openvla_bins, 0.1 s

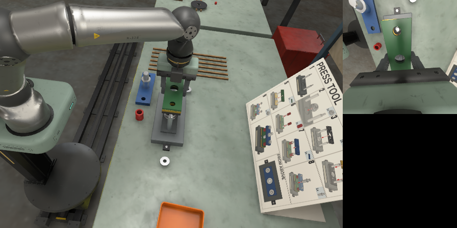R 8 -74 682, -9 61 79, 99 13 2, 56. Base. Camera 649, 9 -61 -79

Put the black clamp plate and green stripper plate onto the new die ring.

127 132 132 128 128 128 106 128 128 128
